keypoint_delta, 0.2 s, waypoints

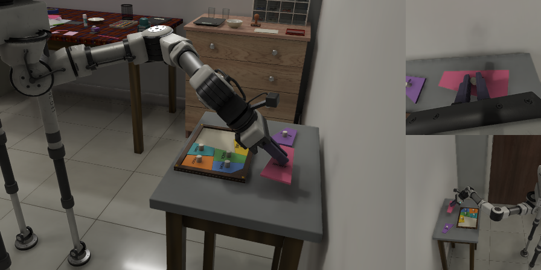R 198 434 709, 73 68 -5, -7 0 -100, 13. Base. Camera 1262, 2 48 88, 100 -3 0

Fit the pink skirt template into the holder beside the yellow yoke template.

R475501578496498434485498462 B500500500
